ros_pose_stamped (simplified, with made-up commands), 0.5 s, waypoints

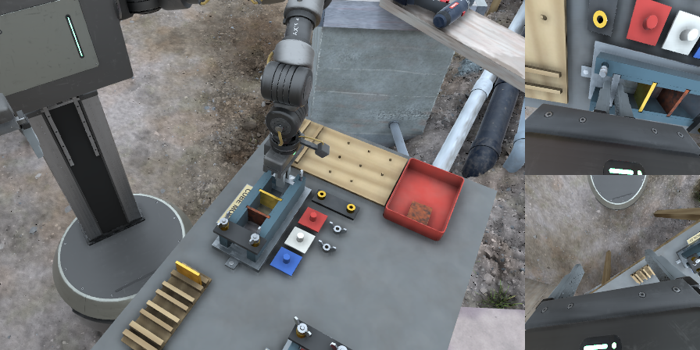R 362 -137 1138, 0 0 -100, 0 100 0, 110. L 491 379 898, 0 -1 -100, 46 -89 1, 9. Base. Camera 1036 -23 1716, -54 35 -76, 53 85 1
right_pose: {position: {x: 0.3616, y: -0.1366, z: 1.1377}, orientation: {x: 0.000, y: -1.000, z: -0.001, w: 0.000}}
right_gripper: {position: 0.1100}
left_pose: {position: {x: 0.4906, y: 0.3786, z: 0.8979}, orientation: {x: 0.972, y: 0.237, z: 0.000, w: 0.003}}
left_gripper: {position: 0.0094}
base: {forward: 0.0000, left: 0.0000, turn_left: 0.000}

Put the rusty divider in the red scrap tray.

right_pose: {position: {x: 0.3615, y: -0.1368, z: 1.1377}, orientation: {x: 0.000, y: -1.000, z: -0.001, w: 0.000}}
left_pose: {position: {x: 0.4899, y: 0.3792, z: 0.8981}, orientation: {x: 0.972, y: 0.237, z: 0.000, w: 0.004}}
left_gripper: {position: 0.0304}
